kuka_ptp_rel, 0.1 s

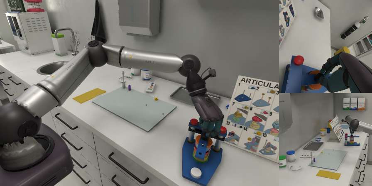R joints -10 72 -84 79 45 62 48, 497 -378 151, 0 1 -100, -33 -94 -1, 8, tips 17 36 124, 24 58 125, 7 60 126, -10 40 66, -21 39 59. Torso joints 680. Base. Camera -4 -484 549, 68 56 -48, 63 -77 -1

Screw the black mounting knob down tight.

PTP_REL {A1 2.05, A2 -5.46, A3 5.24, A4 2.33, A5 1.60, A6 -5.95, A7 -12.43}
GRIP(7.2)
